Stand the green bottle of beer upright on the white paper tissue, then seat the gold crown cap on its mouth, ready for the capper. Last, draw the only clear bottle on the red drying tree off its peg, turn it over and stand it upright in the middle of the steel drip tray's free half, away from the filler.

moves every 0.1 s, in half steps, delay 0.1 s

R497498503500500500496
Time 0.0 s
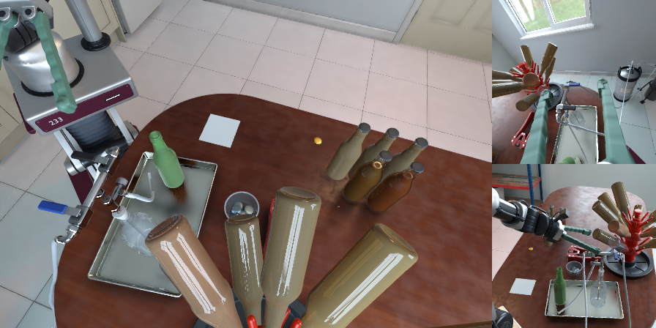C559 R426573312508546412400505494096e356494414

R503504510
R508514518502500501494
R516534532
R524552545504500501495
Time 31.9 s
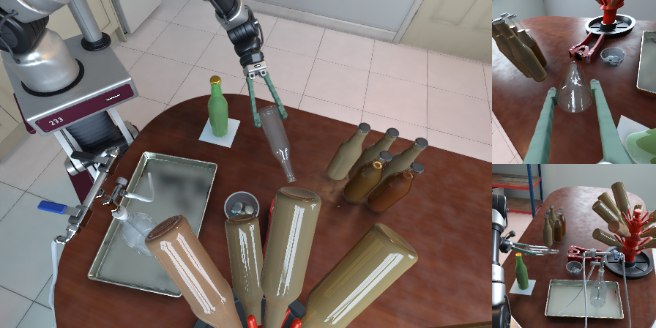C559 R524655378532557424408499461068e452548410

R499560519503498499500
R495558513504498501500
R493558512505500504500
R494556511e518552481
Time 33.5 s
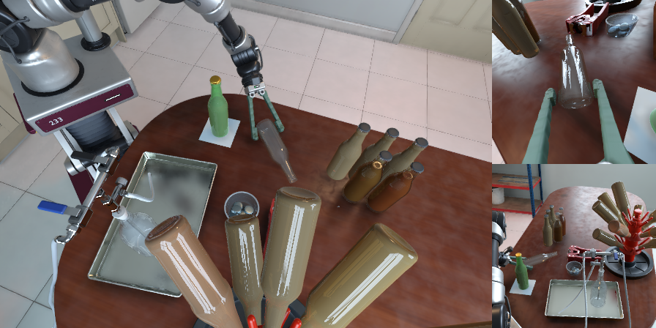C559 R525680384531559425408500462078e460567414

R501496496515502506500
R502494490528502511500
R501496485537502516500
R506494485544500519500
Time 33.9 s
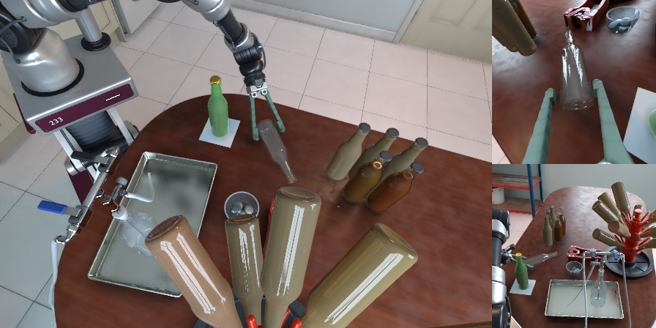C559 R525679383527568432407500463078e459563408

R507496488547500518500
R506494485549500518500
R506496485549502518500
R506498485549502518500
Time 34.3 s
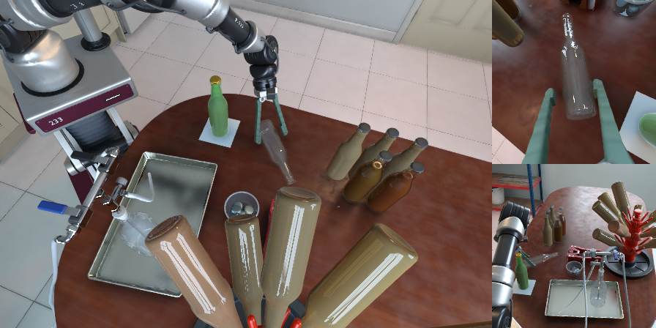C559 R526679379515590459407499464078e454559387

R505500487549500518500
R503500486549500516500
R503498486549500516500
R504496489547500518500
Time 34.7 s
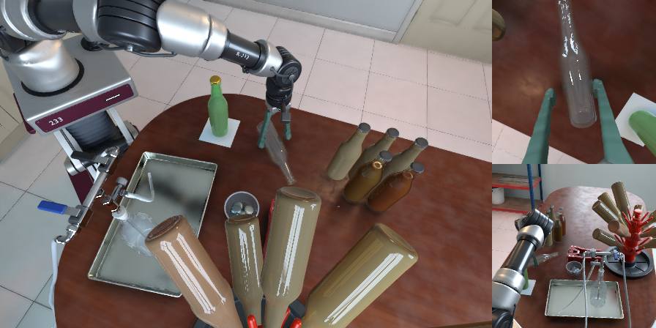C559 R528678375502600493406499465078e450568368

R501498492543500516500
R498498495533498510500
R494498498521498506500
hold
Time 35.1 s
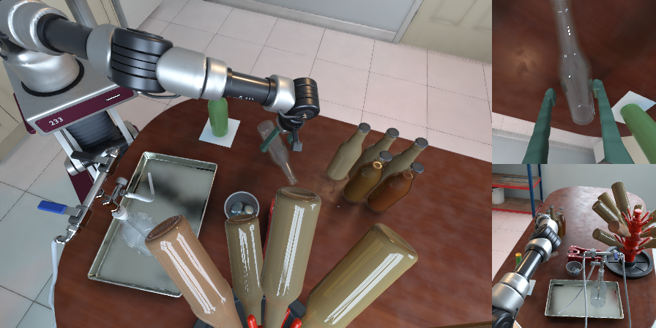C559 R529678372491596525406500465078e451585363

hold
hold
hold
R492498504500500500500
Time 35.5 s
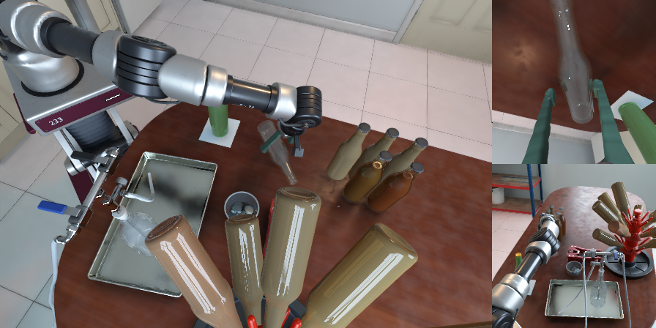C559 R529678372489595529406500465078e452588363

R492498504500500500496
R487504500500502500500
R482510497500504500460
R484506496498502499460
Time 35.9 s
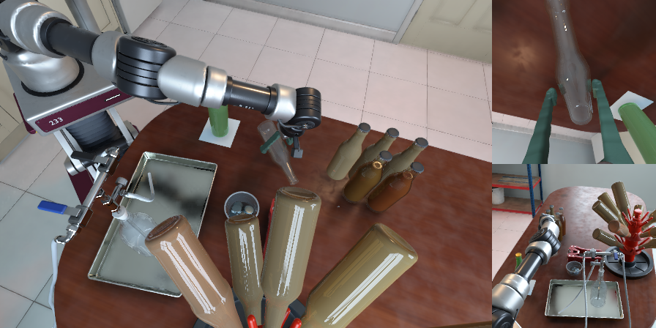C559 R528679372489595529406500466069e452589363

R489500500498500499460
R494500504500500500490
R494498504500500500490
R494490504500500500490
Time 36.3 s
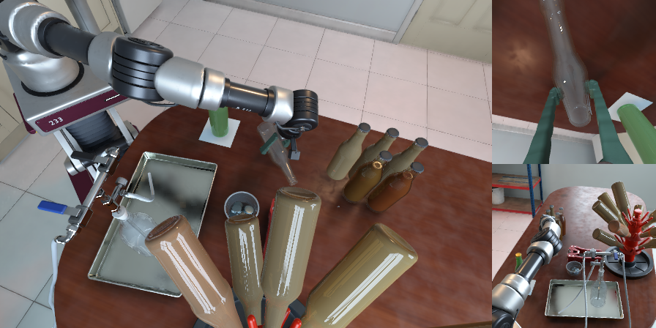C559 R527680371489595529406500467060e451588361

R492478504498500499500
R490460498495500496500
R484448492489502496500
R472448477479504492500e476454472
